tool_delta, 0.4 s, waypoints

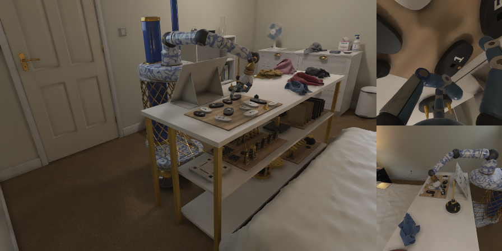R 329 454 1491, -21 97 15, -79 -26 56, 106, tips 0 26 97, 68 39 147, -68 39 147. Base. Camera 1249, -2 40 92, 100 5 0

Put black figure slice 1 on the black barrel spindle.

R500495518500500500501t500501501i499500501m500500500
